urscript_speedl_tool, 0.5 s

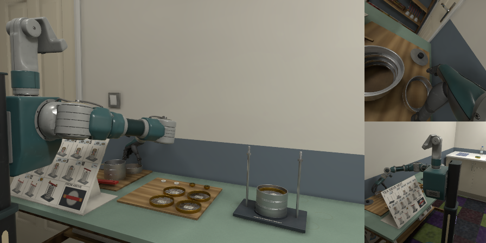R -268 348 1337, -1 100 1, -75 -2 66, 96, tips 15 -21 118, 20 111 122, 4 115 120, -13 116 116, -28 113 96. Base. Camera 416, 0 10 100, 100 -2 0

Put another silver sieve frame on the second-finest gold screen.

speedl(in_tool([0.000, -0.001, 0.058, 0.00, 0.00, 0.00]), a=5)
rq_move(2)
set_thumb([0.000, 0.008, 0.006])
set_index([0.001, -0.028, 0.014])
set_middle([0.000, -0.012, 0.006])
set_ring([0.000, -0.010, 0.006])
set_little([0.000, -0.008, 0.006])
set_base([0.000, 0.000, 0.000])
